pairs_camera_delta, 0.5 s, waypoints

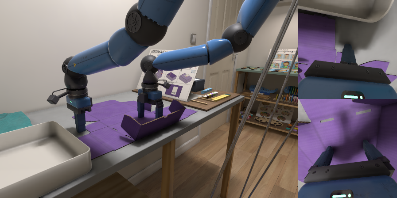R 3 81 781, -1 96 28, 70 20 -68, 94. L -251 109 682, -1 96 28, -70 -20 69, 0. Base. Camera 311, 0 -96 -28

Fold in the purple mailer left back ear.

R: position x=+5 y=+11 z=+2 rotation rx=+0.1 ry=+0.0 rz=-0.1 grip=+1 | L: position x=+7 y=+4 z=+10 rotation rx=+0.2 ry=+0.3 rz=-0.2 | base forward=+0 left=+0 turn_left=+0.0
